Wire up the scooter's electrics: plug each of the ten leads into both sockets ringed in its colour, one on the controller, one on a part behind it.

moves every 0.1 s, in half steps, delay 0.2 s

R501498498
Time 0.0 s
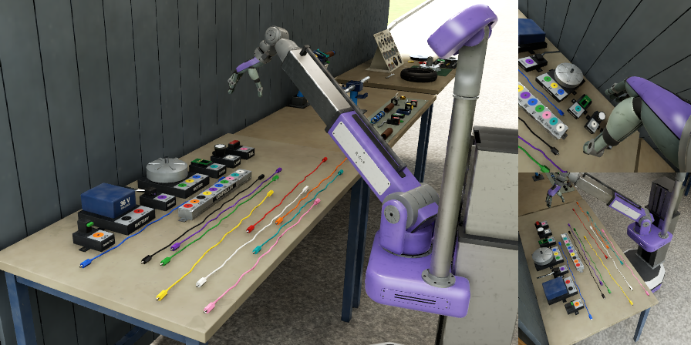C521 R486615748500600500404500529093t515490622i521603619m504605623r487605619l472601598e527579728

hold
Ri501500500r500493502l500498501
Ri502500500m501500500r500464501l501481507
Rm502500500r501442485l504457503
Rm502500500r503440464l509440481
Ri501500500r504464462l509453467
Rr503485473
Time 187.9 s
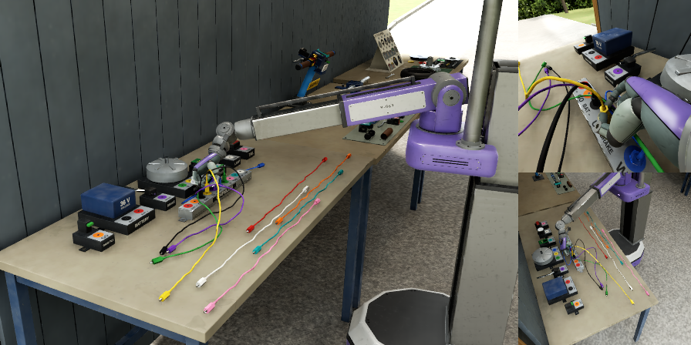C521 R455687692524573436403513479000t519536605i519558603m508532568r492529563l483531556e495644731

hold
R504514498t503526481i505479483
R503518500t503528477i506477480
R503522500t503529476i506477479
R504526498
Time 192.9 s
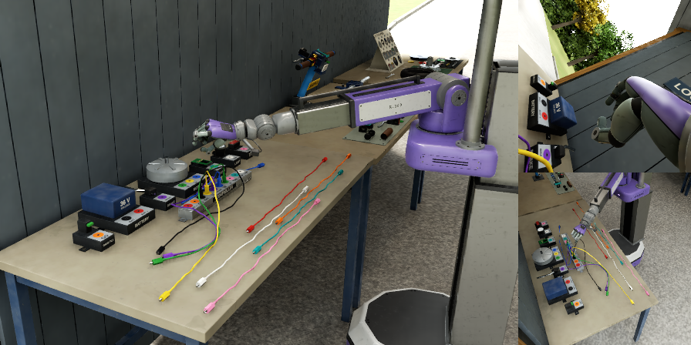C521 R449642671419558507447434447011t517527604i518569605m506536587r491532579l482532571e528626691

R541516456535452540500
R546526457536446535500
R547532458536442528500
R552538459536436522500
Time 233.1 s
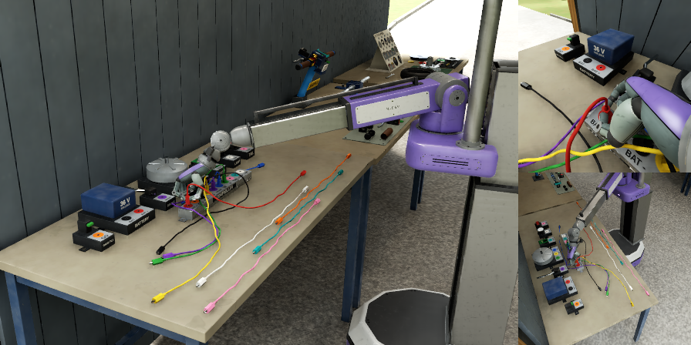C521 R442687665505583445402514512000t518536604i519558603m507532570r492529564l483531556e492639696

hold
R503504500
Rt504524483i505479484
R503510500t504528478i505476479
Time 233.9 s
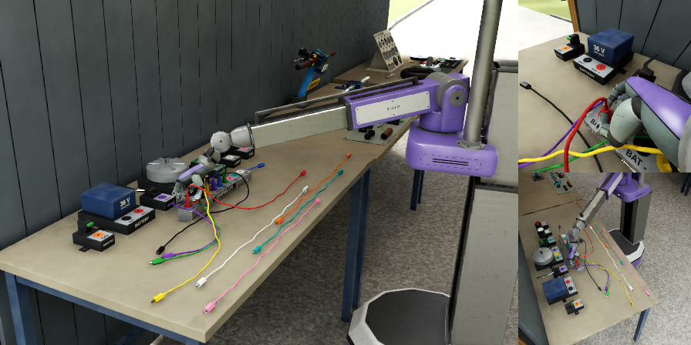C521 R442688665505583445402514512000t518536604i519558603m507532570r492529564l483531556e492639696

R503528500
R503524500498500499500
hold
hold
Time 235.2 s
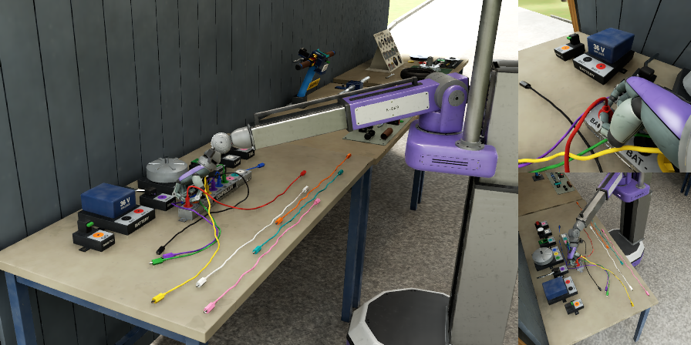C521 R442689665504583444402513512000t517537605i519559603m507532570r492529564l483531556e493640696

R502498501t504521485i505481486m500500503r500500503l500500502
R503506500t501504495i501496497m500502511r500499506l501499507
Rt500492499i499509501m500502510r499501509l500500510
Rt500489501i499510502l499502510
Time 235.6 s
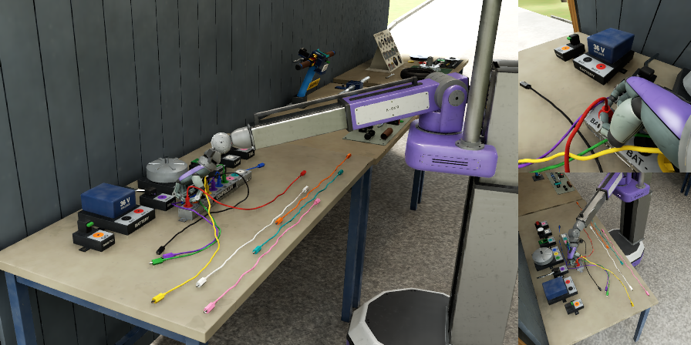C521 R442689665504583444402513512000t517537605i519559603m507532570r492529565l483531557e493640696

R502498504t499488502i498510502m500501503r499501504l499502507
R503486512t500495500i499504501m500501503r500501503l500502505
R504470521t500500499m500501503r500501503l501501502
R502456527i500499500m500501503r500501502l501501502
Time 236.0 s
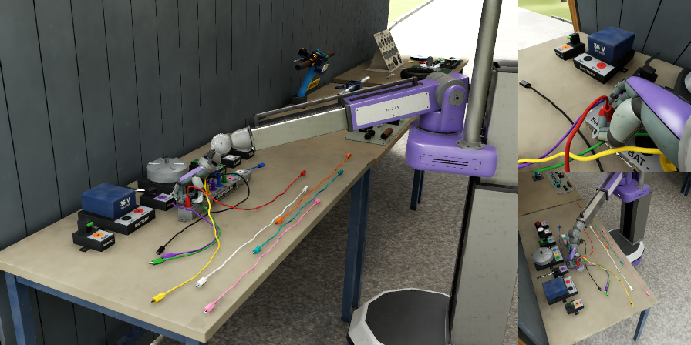C521 R442690665504583444402513512010t517526605i518569605m507534581r491530574l481532568e492641696

R495444529m499501503
R491436531501500498500m499501503
R494436528507500498500
R500442526514502498500m500501502
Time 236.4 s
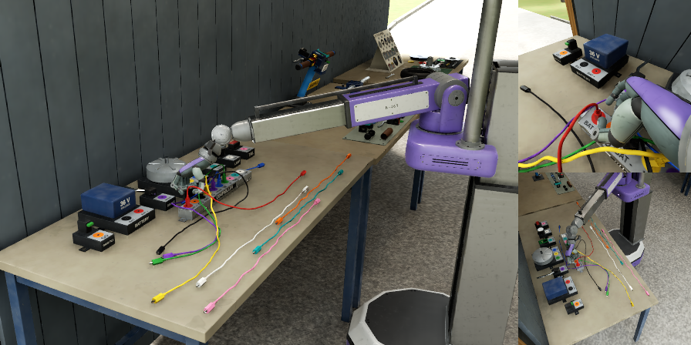C521 R441682670504583444402513512011t517526604i517569605m507535584r491531578l482532570e492634701

R513448523521502496500
R526454522526504495500
R542456530536504492500
R556458535542506492500
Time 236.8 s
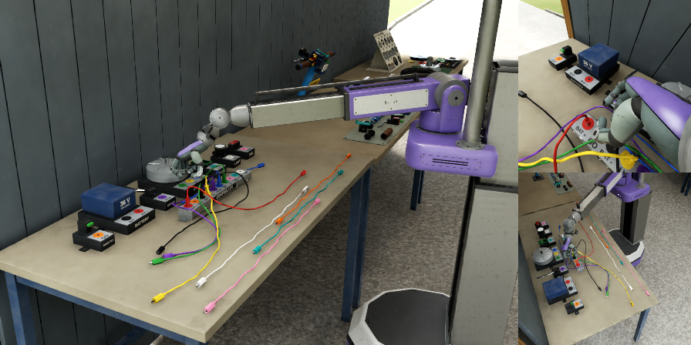C521 R441670675505587452402514514011t517527604i517569605m506536587r491531578l482532570e492622702

R571464539545506491500
R581468539547506491500
R591476542550506488500
R598484543550508488500
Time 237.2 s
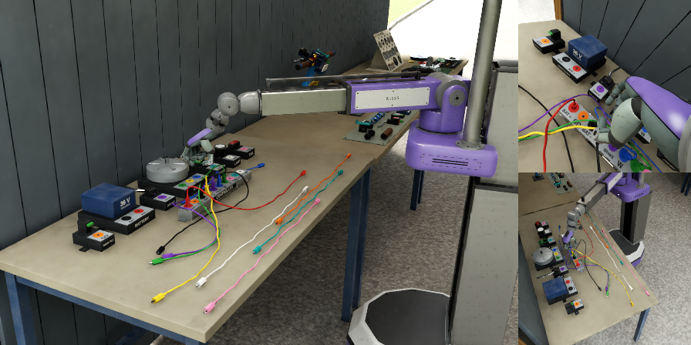C521 R452662683508597477403513522011t517527604i517569605m506536587r491531578l482532570e500610696

R609494546550508488500
R617502545551506489500
R629514546551506489500
R635522548550506488500
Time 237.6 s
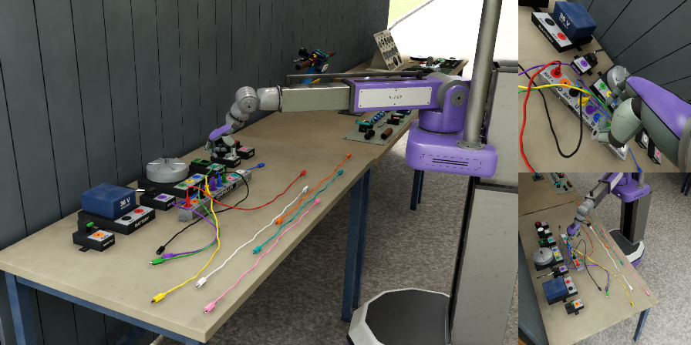C521 R471659694514598511406510532011t517527604i517569605m506536587r491531578l482532570e516606689

R642530548550508488500
R646538549550508488500
R646542547547506488500
R643544544544506489500
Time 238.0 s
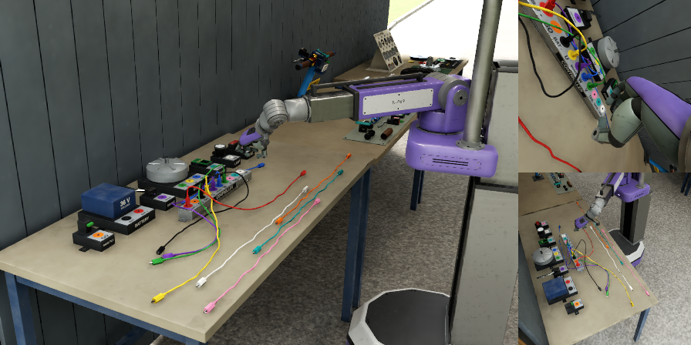C521 R499663706522587544408503539011t517527604i517569605m506536587r491531578l482532570e539614684

R629544539537506491500
R608542533529506492500
R589540525523504493500
R567538518515502494500
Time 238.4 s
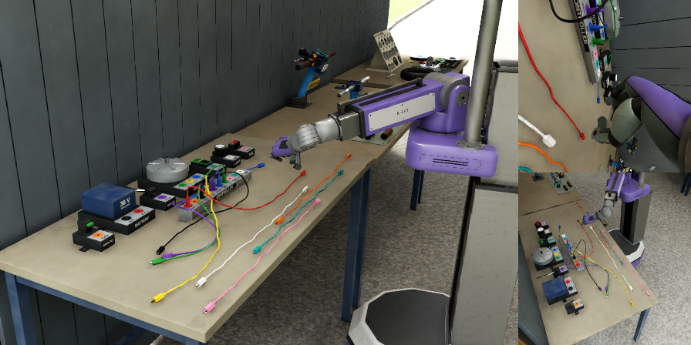C521 R527671716528569567410495542011t517527604i517569605m506536587r491531578l482532570e562629683

R544536511508502496500
R525534507
R510524503
R504514501
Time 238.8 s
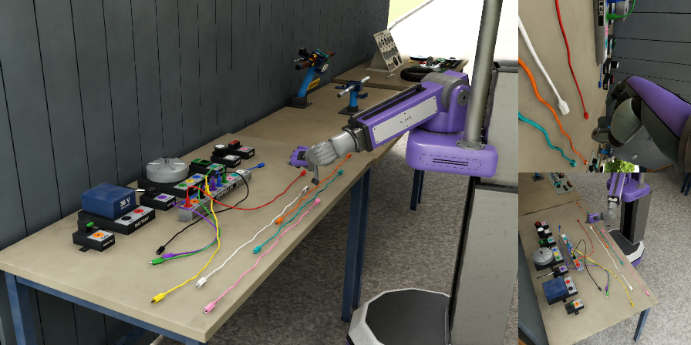C521 R541678721531559574410493543011t517527604i517569605m506536587r491531578l482532570e574639683

hold
R502502501
hold
hold
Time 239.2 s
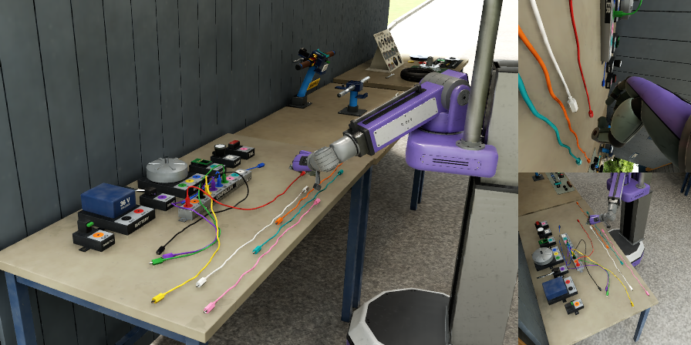C521 R543682721532559574410493544011t517527604i517569605m506536587r491531578l482532570e574642683

hold
hold
hold
R500500503
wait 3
R500508500496500495500t500503500i500497500
R500518500494500488500t500503499i500497499m500500499
R499528502490498480500t501510496i502490495m500499497r500499497l501499498
R499536502488498476500t500501500i500498500m500501500r500501500l500500501
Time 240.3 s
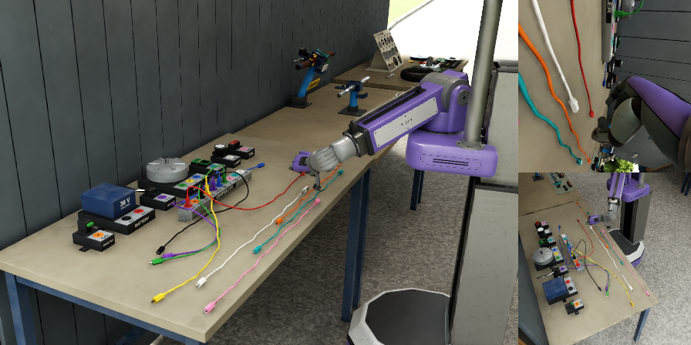C521 R543683721532559574410495544010t517527604i517569605m506536587r491531578l482532570e574643684

R502540501489500479500t501503499i501495499m500500499r500500499l501500500
R502540501492500484500t500497502i499503502m500501502r500500501l500501502
R500536500495500491500
R500532500l500500501
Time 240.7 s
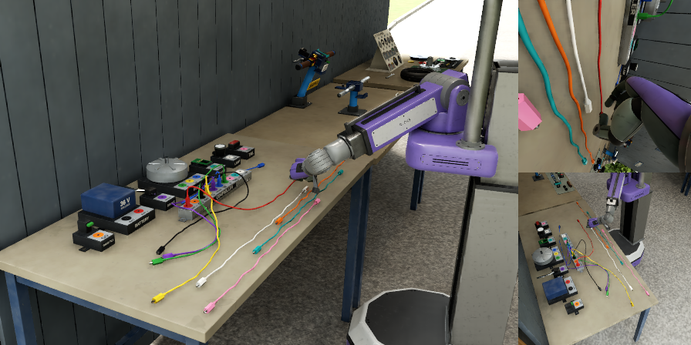C521 R543690721541558570410511543002t518532603i518563604m506536585r491531578l482532570e569645685

R502524501
R500514503
R496504505
R492500507
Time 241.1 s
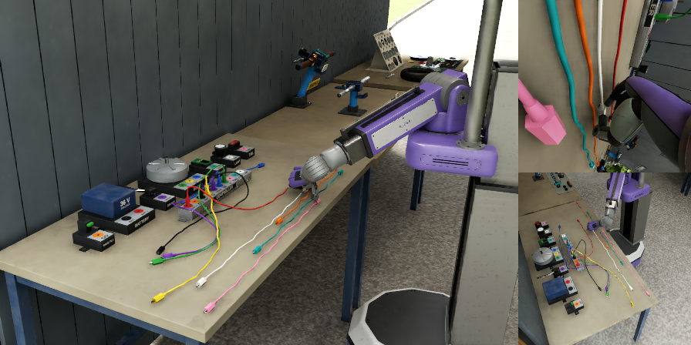C521 R543697721544558569411516543005t518530604i518565605m506537587r492531578l482532571e568650685

R487498507
R483498509
R485500509
R490500507500500503500
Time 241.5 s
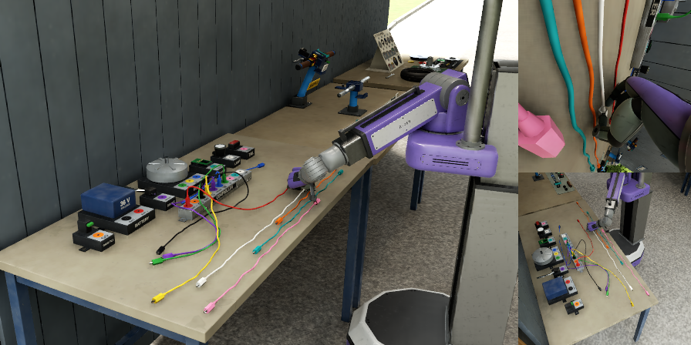C521 R541698721544558569411516543005t518530604i518565605m506537587r492531578l482532571e566651686

R495498504506498512500
R502500501511498521500i500501501
R506502499513500525500
R506506499510500523500
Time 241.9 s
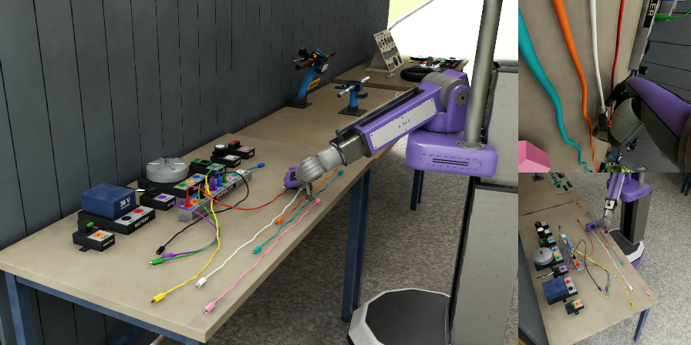C521 R538698723542558570410513543006t518530604i518565605m506537587r492531578l482532571e565652686

R504506501508500516500
R503508502505500509500
hold
hold
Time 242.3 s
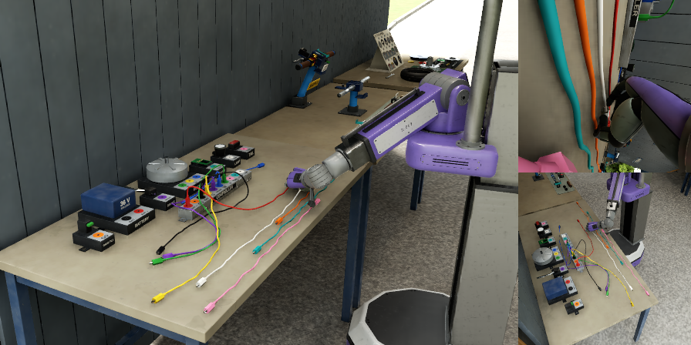C521 R539699722532559574410495543005t516531603i518566605m506537587r492531578l482532571e569656684

Rt504498501
hold
Rt503500501i500498499
Rt503504501i501495499
R502504504
Ri501495499
Ri501495499
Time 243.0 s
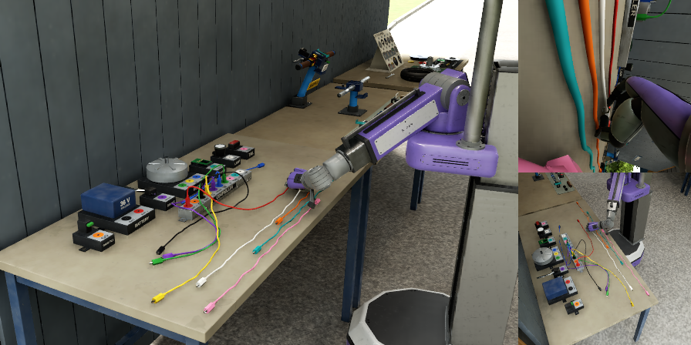C521 R539699722531559575410493543004t515531603i518565605m506537587r492531578l482532571e570657684

Rt502503500
Rt502500499i500498499
Rt503503498i501495498m500499497r500500497l501500498
Rt503506497i501493496m500498496r500499496l502499496
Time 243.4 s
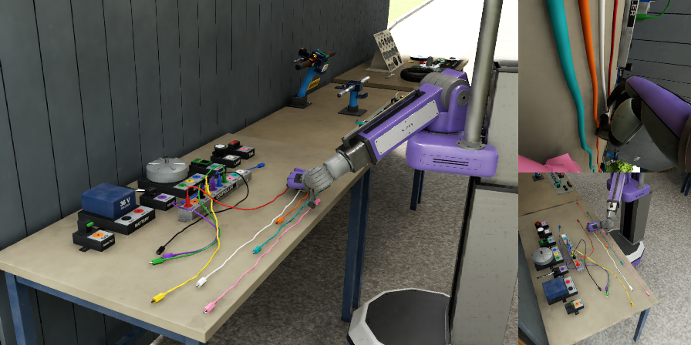C521 R539699722531559575410493543001t515533604i519561605m506537587r492531578l482532571e570657684

Rt503507497i502492496m500498496r500499496
Rm500498496r500499496l502499496
Rm500498496r500499496l502499496
Rm500499496r500499496l501499496
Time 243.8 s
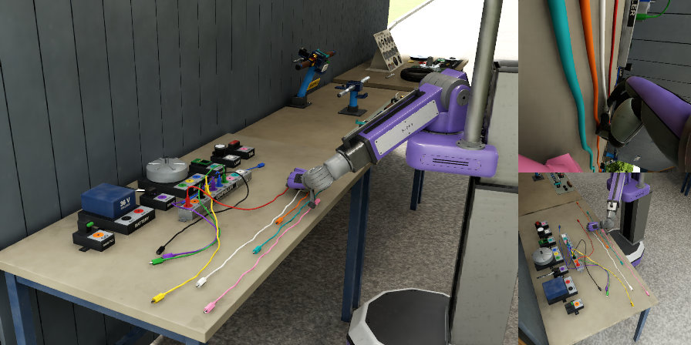C521 R539699722531558575410493543000t515534603i519561604m506535583r492530575l483531567e570657684

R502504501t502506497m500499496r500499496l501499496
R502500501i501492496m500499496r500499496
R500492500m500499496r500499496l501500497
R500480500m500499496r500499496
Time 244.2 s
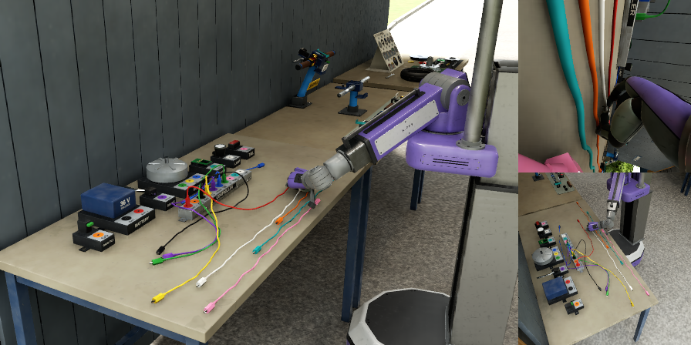C521 R539699722531558575410493543000t516535603i519561604m506533578r492529571l484530562e570657684

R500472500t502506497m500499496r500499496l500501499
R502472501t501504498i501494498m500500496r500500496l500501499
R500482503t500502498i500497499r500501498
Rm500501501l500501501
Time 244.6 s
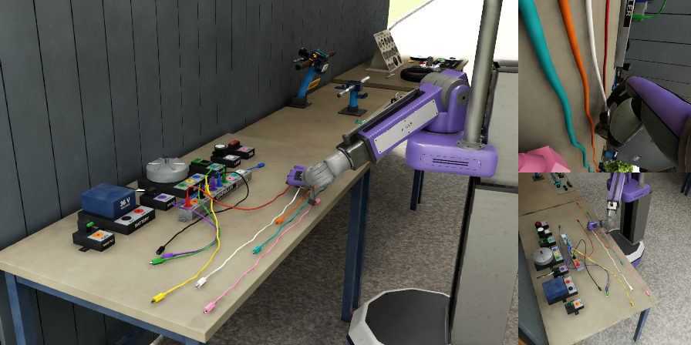C521 R539695722531558575410493543000t517535604i519560603m507532573r492528567l484530558e570654684

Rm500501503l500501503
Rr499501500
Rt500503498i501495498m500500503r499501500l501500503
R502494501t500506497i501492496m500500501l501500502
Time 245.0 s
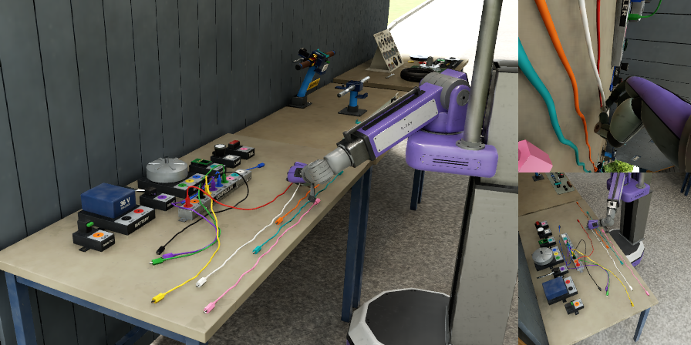C521 R539693722531558575410493543000t518535604i519560604m507533573r492529566l483531558e570652684

R500488500t501509495i502490494m500500499r500500497l501500500
R498480503497502498500m500500497r500500496l501500499
R492474507491504495500t501510495i502490495m500500497l501500498
R480470513480506490500t500510494m500500497r500500497
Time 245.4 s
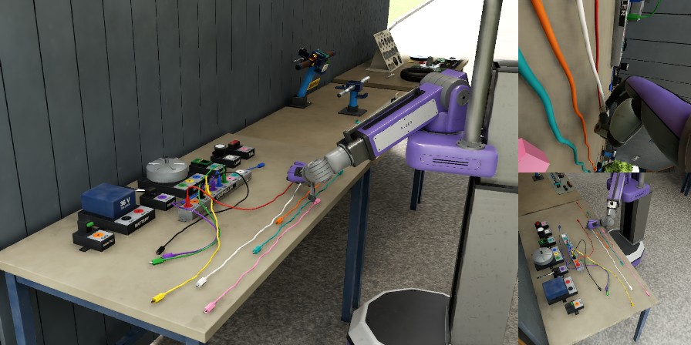C521 R539692722531558575410493543000t518535604i519559604m507533574r492529567l483531560e570651684

R465472519467508484500r500500497
R445472529449514481500
R432470536435520483500
R423466541425516486500
